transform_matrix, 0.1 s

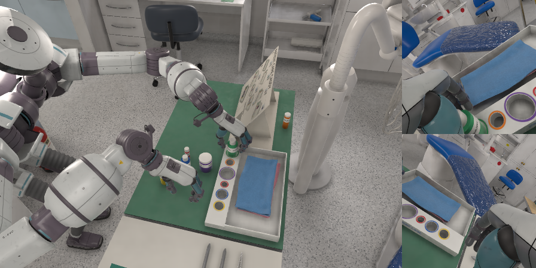R 725 -344 174, -1 0 -100, 97 -23 -1, 45, tips 21 25 153, 30 91 154, 6 91 155. L 895 -68 78, 1 0 -100, -98 22 -1, 53, tips 21 -21 153, 30 -95 155, 6 -95 154. Base. Camera 838 -870 999, -6 69 -73, 100 4 -4
right matrix: 0.225 0.974 -0.008 0.725 0.974 -0.225 -0.003 -0.344 -0.005 -0.007 -1.000 0.174; gripper: 0.045; thumb: 0.021 0.025 0.153; index: 0.030 0.091 0.154; middle: 0.006 0.091 0.155
left matrix: -0.218 -0.976 0.012 0.895 -0.976 0.218 0.003 -0.068 -0.006 -0.011 -1.000 0.078; gripper: 0.053; thumb: 0.021 -0.021 0.153; index: 0.030 -0.095 0.155; middle: 0.006 -0.095 0.154
base: 0.000 0.000 0.000

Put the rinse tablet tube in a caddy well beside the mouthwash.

right index: 0.030 0.091 0.155
left matrix: -0.218 -0.976 0.012 0.895 -0.976 0.218 0.003 -0.068 -0.006 -0.011 -1.000 0.084; index: 0.030 -0.094 0.155; middle: 0.006 -0.094 0.154
